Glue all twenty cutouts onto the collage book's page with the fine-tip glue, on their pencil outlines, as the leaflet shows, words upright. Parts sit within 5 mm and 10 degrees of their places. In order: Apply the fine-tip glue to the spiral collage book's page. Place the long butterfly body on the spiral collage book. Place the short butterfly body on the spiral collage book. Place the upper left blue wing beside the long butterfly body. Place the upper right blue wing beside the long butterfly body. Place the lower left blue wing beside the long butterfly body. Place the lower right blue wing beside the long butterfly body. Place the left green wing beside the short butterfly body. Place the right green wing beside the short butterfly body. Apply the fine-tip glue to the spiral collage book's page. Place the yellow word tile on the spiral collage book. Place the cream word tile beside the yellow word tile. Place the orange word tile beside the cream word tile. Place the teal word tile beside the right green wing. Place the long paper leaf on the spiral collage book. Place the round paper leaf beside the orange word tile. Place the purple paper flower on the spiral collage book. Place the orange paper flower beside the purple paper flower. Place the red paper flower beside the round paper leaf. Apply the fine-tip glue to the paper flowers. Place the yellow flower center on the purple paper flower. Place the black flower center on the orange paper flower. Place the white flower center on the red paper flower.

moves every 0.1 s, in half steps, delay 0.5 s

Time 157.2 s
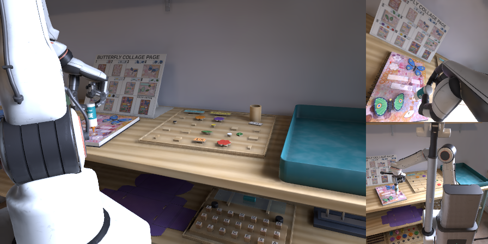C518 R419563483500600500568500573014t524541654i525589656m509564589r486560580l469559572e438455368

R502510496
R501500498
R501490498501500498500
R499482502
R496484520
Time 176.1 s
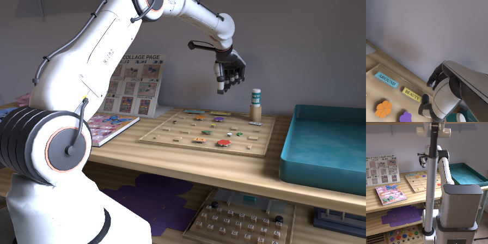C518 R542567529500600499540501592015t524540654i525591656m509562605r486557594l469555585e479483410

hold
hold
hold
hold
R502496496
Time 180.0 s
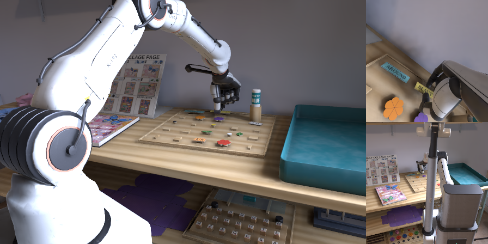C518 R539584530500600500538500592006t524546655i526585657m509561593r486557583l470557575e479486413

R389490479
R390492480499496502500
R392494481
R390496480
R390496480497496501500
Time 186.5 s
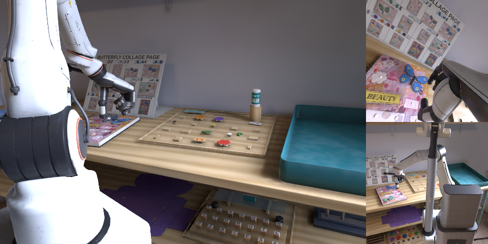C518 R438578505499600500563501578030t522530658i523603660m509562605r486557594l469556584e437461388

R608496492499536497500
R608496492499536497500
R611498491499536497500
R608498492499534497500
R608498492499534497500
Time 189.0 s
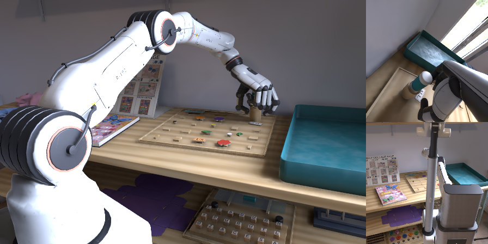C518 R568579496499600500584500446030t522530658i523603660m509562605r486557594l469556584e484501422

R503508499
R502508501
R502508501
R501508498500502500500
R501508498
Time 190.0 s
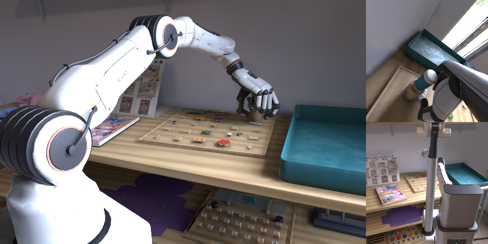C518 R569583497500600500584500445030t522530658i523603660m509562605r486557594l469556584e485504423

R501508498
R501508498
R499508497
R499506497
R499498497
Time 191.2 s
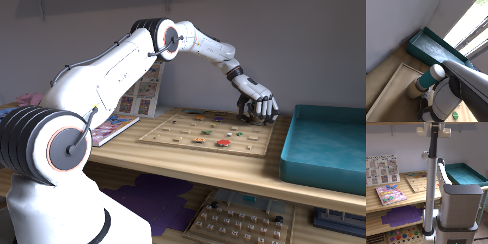C518 R569588497500600500584500445030t522530658i523603660m509562605r486557594l469556584e485505424

R497470494
R496462491501500498500
R497462489
R496472491
R497482494
R497492496
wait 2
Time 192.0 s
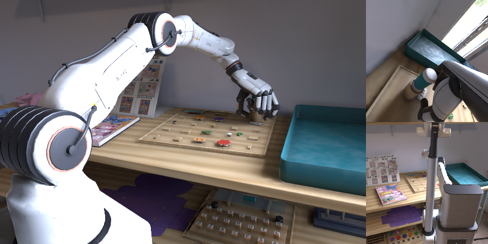C518 R568582496501600500584500446030t522530658i523603660m509562605r486557594l469556584e485502422

hold
R489494499500494500500t501503497i501498497
R475490500500488500500t501505497i501496497
R456488502502482501500i501496497
R443492501500474500500i500496499
R436494502500470500500i501495500
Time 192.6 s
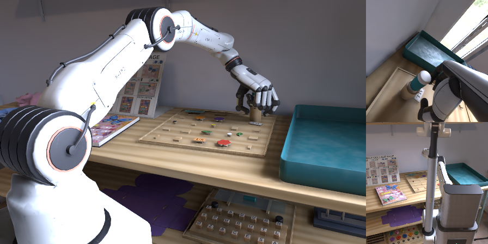C518 R568579495501600500584500445030t522530658i523603660m509562605r486557594l469556584e484500421

R437498503500472500500i501495500
R447502501500476500500t501504500
R462504500501482503500t501503499i500499499m500500499r500500499
R475504500501490503500t501502500i500499500m500500501r499500500
R489504499500496500500t500499500m500500501
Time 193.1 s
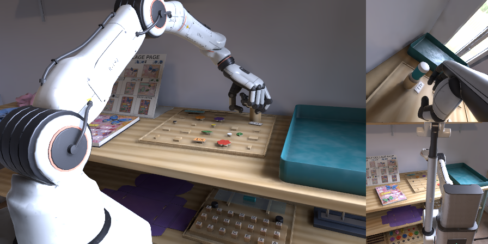C518 R559578496500600500591500458024t523535655i524598656m509562605r486557594l469556584e478489417

R495504497500498500500t500501499i500497499m500500498r500500498l501500498
Rt500500499i500499500m500501500r500500501l501500500
Rt500502500i499500500r500500501
Rm500500502
Ri500502501
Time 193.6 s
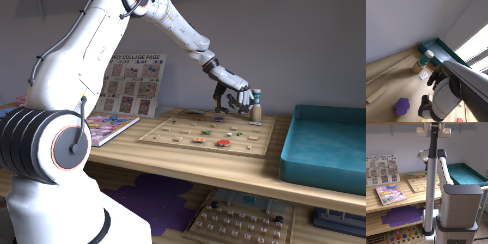C518 R547578497500600500597500477018t524538654i525594656m509562605r486557593l469556584e471480411

Rt518510504i500508504m500499506r500500502
Rt550533499i496550511m498513543r500500524l501497507
Rt566559483i501586498m495573572r495539568l495509540
Rt551576462i512591479m497637545r489612565l481556563
Rt510578449i514555475m500635499r490639522l467608535
Rt487552463i512524481m502580471r495608477l475602501
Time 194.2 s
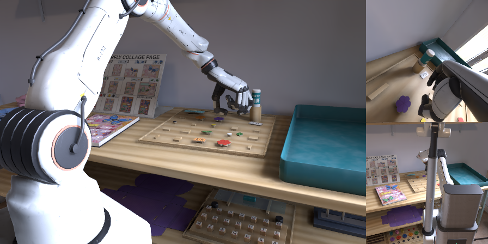C518 R546579497500600500597500478017t524539654i524593656m509562606r486557594l470556584e470480411

R498496499t487525479i505507493m501524482r501534483l494563476
Rt492505498i503498503m500498501r501504497l501519484
Rt495491512i503487513m500430528r502459523l503494504
Rt484480524i503469525m501362499r506390510l511438522
Rt471472525i503463525m501363441r509363454l523390492
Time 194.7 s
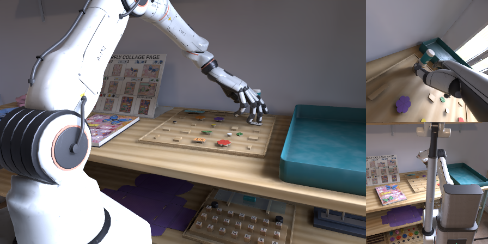C518 R546579497500600500597500478048t599621623i533694647m505687670r476657669l447607650e471480411

Rt469477516m501419418r508404417l523399446
Rt476486507i500484508r504467430l523450435
Rt490496500m501498483r501498473l508494461
Rt498497501m500500491r500500495l499501486
Rt500498501m500502493r500502495l500501494
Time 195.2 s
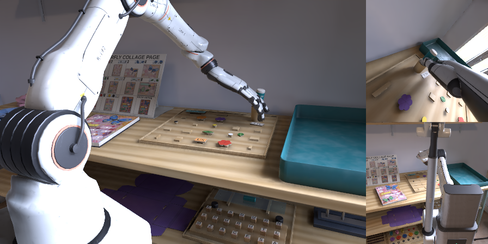C518 R546579497500600500598500478004t579636618i540686655m506636679r478649670l445652639e470480411

R499502497498498490500t500497501
R496506498497500480500t499499500
R492518498495500475500
R492528498494500474500
R494534499495500484500
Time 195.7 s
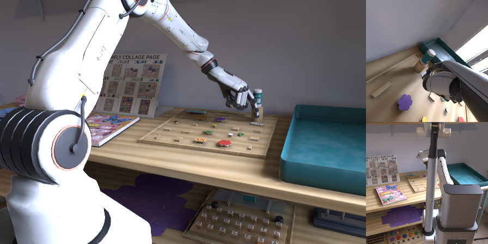C518 R546579497500600500597500478000t547613633i541656672m508556596r486552588l469553581e470480411

R498534499
R502526496
R500516496
R499504497501500498500
hold
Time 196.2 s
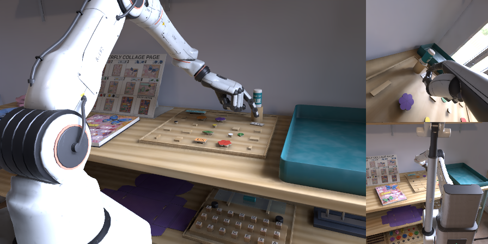C518 R546583497517599497596483478000t547611634i541656672m508557591r486554584l469553578e467481414

hold
hold
R501500498
hold
R501502498
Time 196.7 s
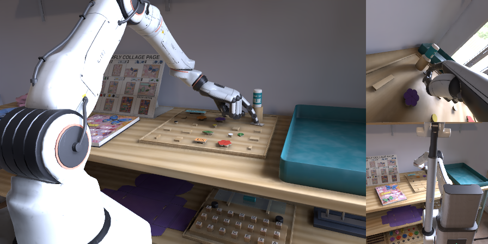C518 R546589497520598496596480479000t547611634i541656672m508557591r486554584l469553578e467483416

hold
hold
Ri501499500
R499502497
hold
R503500495
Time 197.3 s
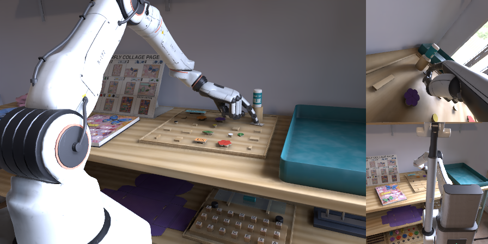C518 R546589497520598496595480478000t547611634i541656672m508557591r486554584l469553578e467484417

R510500490
R515502485i500498501
R516502483
R513500484
R509502487
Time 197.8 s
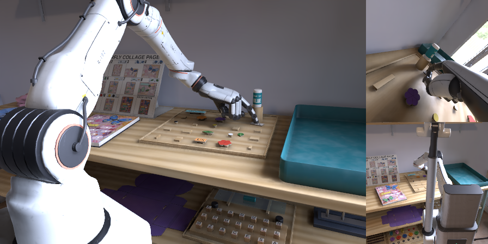C518 R546590497520598496595479478000t547611634i541657672m508557591r486554584l469553578e467484417

R505502491i499498501
Ri498498501
R503502495
hold
hold
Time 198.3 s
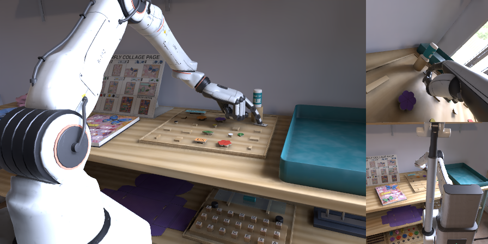C518 R549589494521598496595479479000t547611634i542656672m508557591r486554584l469553578e468483415

hold
R499482497
R500464496502500505500
R505454496503500515500
R507458495505502525500i501501500
R508468498504500527500
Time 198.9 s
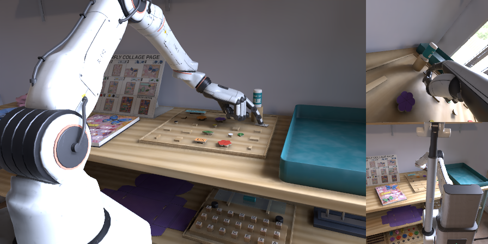C518 R550590494521598496595479479000t547611634i541656672m508557591r486554584l469553578e469483415

R505482498504498522500i501501499
R504492497504500514500
R502496496503500506500
R499498497503500504500
R499498497
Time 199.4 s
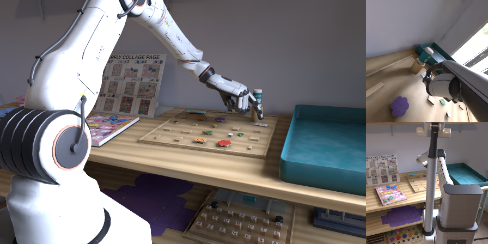C518 R550582493511599498597489478000t547611634i540655673m508557591r486554584l469553578e470479411

hold
hold
Rt500498503i499500501
Rt498479522i494499502m500500502
Rt490434544i487496504m501502507r500500502l500500501
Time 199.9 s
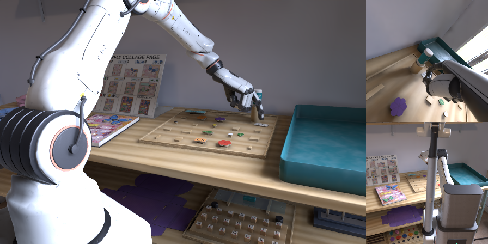C518 R550580494499600500598501478000t547611634i541656672m508557591r486554584l469553578e472479409

Rt484397540i488493504m501501508r500502507l501500502
Rt482406521i489494503m501503511l501502506
Rt483434499i492496501r500501504
Rt489469494m500503506r500501502
Rt494486496r500501502l501501502
Rl501500501
R508494498500498500500t500507501i500495502r499501502
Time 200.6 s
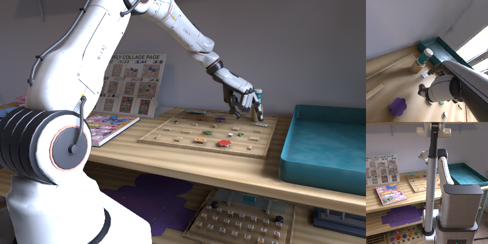C518 R550580494499600500598502478033t539552677i530653675m508559597r486554586l469553579e472479409

R521486495500494500500t500512501i500489501
R533484493500486500500t500511501i500489501
R540486492500474500500t500511500i500490500
R540492494500466500500t500511500i500489500
R538494493501464498500t500511500i500487500
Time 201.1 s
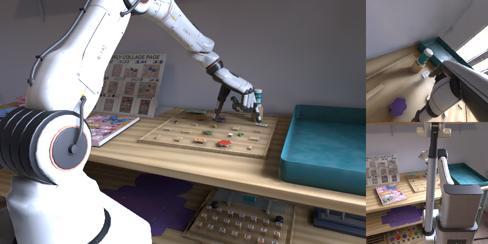C518 R550580494499600500598501478099t521485675i522648677m509562606r486556592l470556584e472479409

R532496495501464498500t500511500i500488500
R528496494503464499500t500511500i500488500
R526498494503464499500t500510500i500488495
R526498494504462497500t500509498i500488489
R522498496503462499500t500509492i501488481
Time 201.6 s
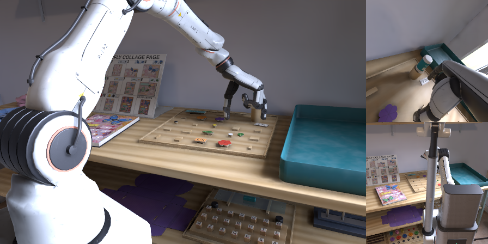C518 R558577493498600499600502496073t522502677i522631678m509562606r486557593l470555585e475477406

R522496496503464499500t500510485i502489484
R521498495503464499500t501507485i502490490
R519500494503462499500t500503491i501490497
R519502494503464499500t501506491i500494499
R519502494502464501500t502511494i501495500
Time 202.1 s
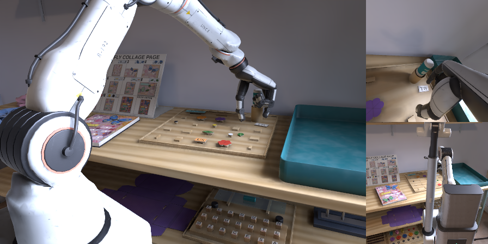C518 R566577492499600499595501531046t522519676i522609673m509562606r486557593l470555585e478475400

R516502495502468501500t502511496
R515500497504474500500t501508499i500498500
R508502498504482500500t500497499i500498499
R505502498502488501500t499497499i500496499m500500497r500501498l500501498
R500502500t500501500i500499500m500501500r500500501l501500500
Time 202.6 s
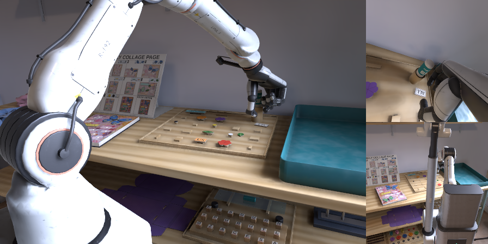C518 R572578491500600499578501562026t522530659i524593657m509562606r486557593l470555585e483475397

Rt500502500i500499500m500501500r500500501l501500500
Rt501506499i500497499m500500498r500500498l500500498
Rt501503500i500501500m500500501r500500501l500500501
Rr500500501l500500501
Rt500500501
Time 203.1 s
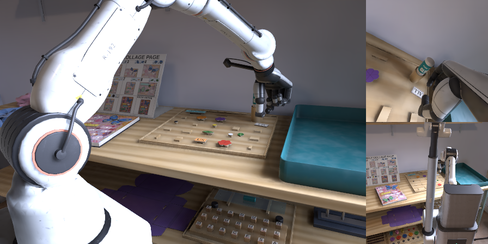C518 R576579491501600499562500578017t524538654i525590656m509562605r486557593l470556584e488478396

hold
hold
hold
hold
hold
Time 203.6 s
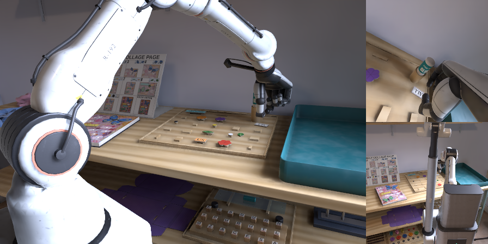C518 R576579491500600500562500578012t525543654i525590656m509562605r486557593l470555585e488478396

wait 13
R498502499
R496506500
R495508502500498500500
R495508502
R496508500
R496508500
R497508501
R497510501
R498510499
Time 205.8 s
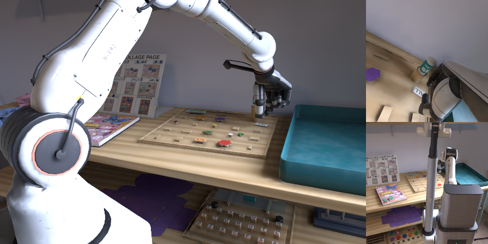C518 R575580491500600500562500579013t525542655i525591656m509562605r486557594l470556585e488478396

R498510499
R499508497
R499508497
R498508499
R498510499
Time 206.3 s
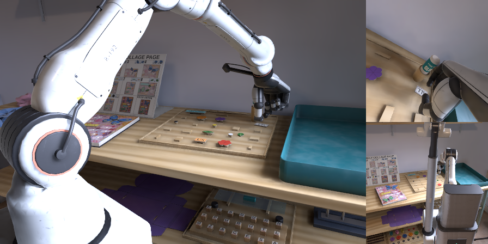C518 R574583492500600500562500579013t525542655i525591656m509562605r486557594l470556585e488479397

R498510499
R501508498
R501506498
R499504497
R498504499
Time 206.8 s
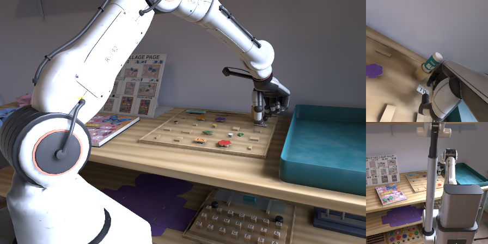C518 R574586492500600500562500579013t525542655i525591656m509562605r486557594l470556585e489480398

R498504499
R498504499
R499498497
hold
hold
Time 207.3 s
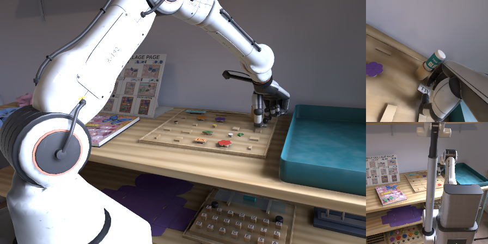C518 R574589492500600500562500579013t525542655i525591656m509562605r486557594l470556585e490480398

hold
Ri499500500
hold
Rt500503500i500498500
Rt500505500i501495500
R498496499
Rt500503500i501495500
Rt500502500i500495500
Rt500498500i499500500
Rt500500498i500498498m500500499r500500499l501500498
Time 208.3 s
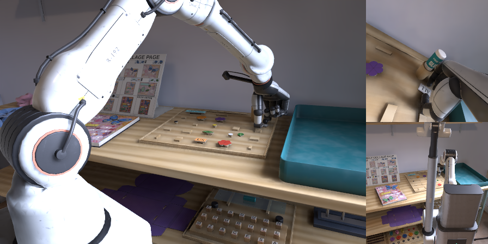C518 R574589492500600500562500579011t525544655i525590656m509562605r486557594l470556585e490480398

Rt500503498i500497498m500499495r500500496l501500496
Rt500505498i501495498
Rm500500495r500500496l501501496
Rm500500495r500500496l501501496
Rr500501496
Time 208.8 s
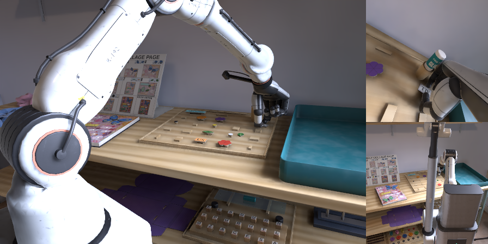C518 R574589492500600500562500579007t525546655i525586657m509562605r486557594l470556585e490480398

Rm500500496r500501496l500501497
Rm500500496r500501496l500501497
R499486497
R499472497m500500496r500501496l500501497
R488464493503508499500
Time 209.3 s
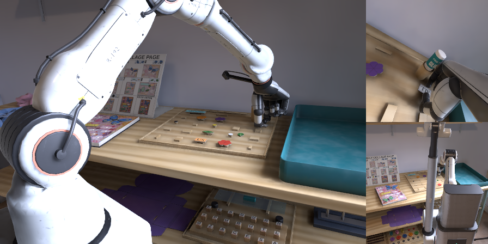C518 R574589492500600500562500579006t524546654i525585656m509562598r486557587l470557579e490480398

R474466489503516499500m500501497r499502498l500501497
R464474483500524500500
R458484480497528501500m500502498r499502499l500501499
R454490480497530501500
R452492479497532501500r500502499
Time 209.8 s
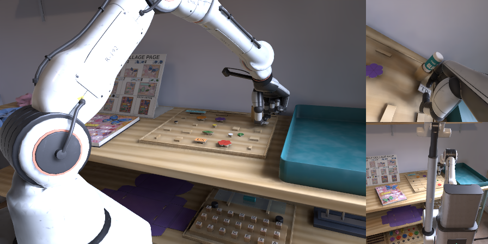C518 R574585491500600500562500578006t524546654i525585656m509562592r486558582l469558574e489479397

R450492478498534499500
R446492478498536499500
R443492479497536501500
R443494479497538501500
R444494477497538501500
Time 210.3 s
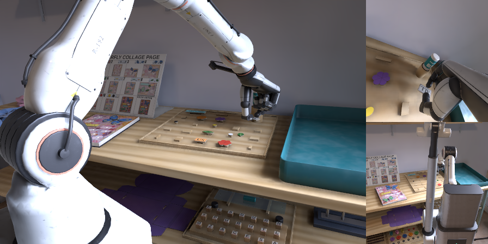C518 R563580487500600501580500560007t524546654i525585656m509564589r486560580l469560572e479471393

R445494480497536501500
R442496481497536501500
R442496481497538501500
R441496482497538501500
R441496482499538502500
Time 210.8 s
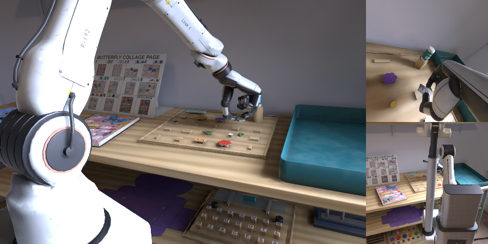C518 R549579481500600501595499530007t524546654i525585656m509564589r486561580l469560572e468465390

R443498483499536502500
R440498484496538503500
R440498486496538503500
R440498486498536504500
R441498487498536504500
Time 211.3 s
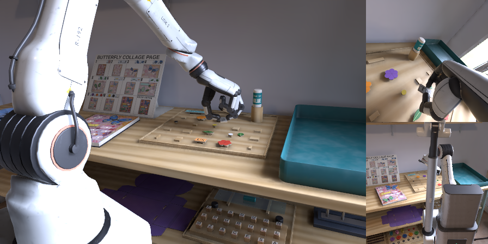C518 R534577477501600501600499495007t524546654i525585656m509564589r486561580l469560572e461463390

R440498489498538504500
R438498489498538504500
R438498492497536501500
R438498494497538501500
R438500494498538504500
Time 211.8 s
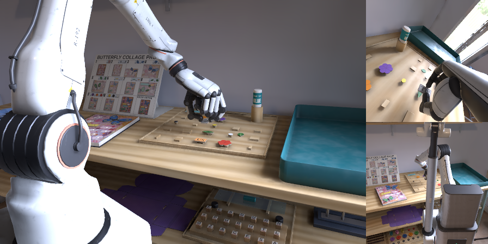C518 R518577473501600501592499461007t524546654i525585656m509564589r486561580l469560572e456464393

R437500496500538504500
R436500497498538504500
R435498499498536504500
R434500501501538503500
R433500503501538503500
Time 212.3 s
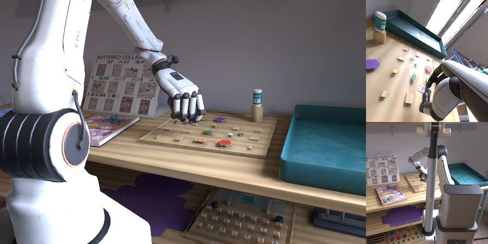C518 R501576471502600500572499431007t524546654i525585656m509564589r486561580l469560572e453466399

R431500506498538504500
R429500510498538504500t502505498
R425502512501538503500
R425502517501536503500
R421502521501536503500
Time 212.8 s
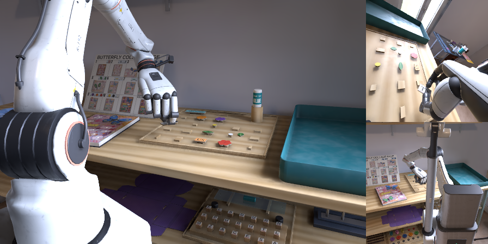C518 R484576471502600500543499410007t524546654i525585656m509564589r486561580l469560572e451470404

R420502527501538503500
R412502533501538503500
R408504541503536504500
R406508549503534504500
R409510556503530504500
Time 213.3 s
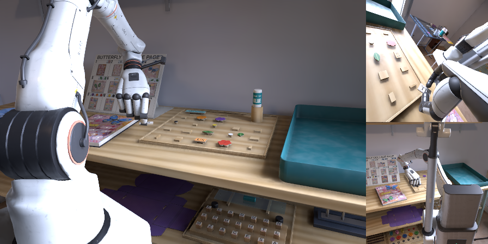C518 R464577475502600499510499400007t526546655i525585656m509564589r486561580l469560572e448474411

R413512560503524504500
R421514560503518504500
R437518550503512504500
R461520536
R479516518
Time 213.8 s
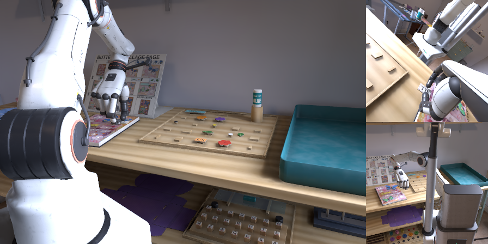C518 R440578486502600498476499403007t526546655i525585656m509564589r486561580l469560572e443483421

R492512507
hold
hold
hold
R501498498502500501500t499505498
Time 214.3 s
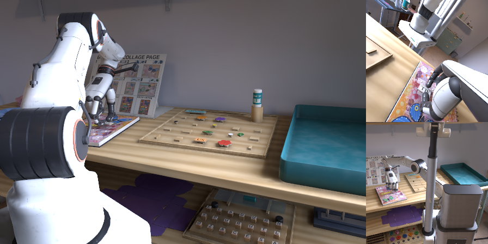C518 R423583499501600497464498407007t526546655i525585656m509564589r486561580l469560572e438499432

R501502498504496502500
R500504500504492502500
R500502500502492501500
R501502498
R501504498
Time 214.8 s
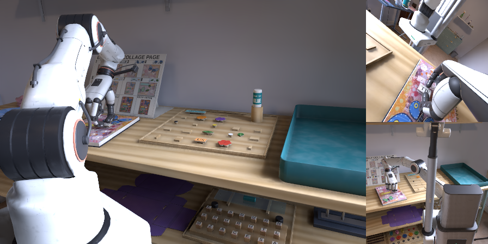C518 R423584500500600499464499407007t526546655i525585656m509564589r486561580l469560572e437500433

R499504497
R499504497
R499504497
R499498497
hold
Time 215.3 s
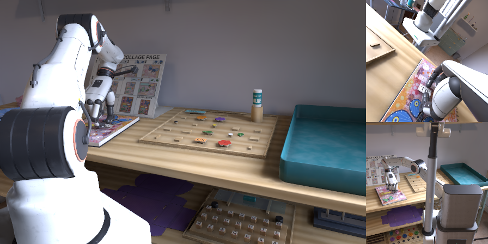C518 R423586501499600500469500405007t525546654i525585656m509564589r486561580l469560572e437500433

hold
hold
hold
hold
Rt500503499i500497499
Rt500501500i500499500
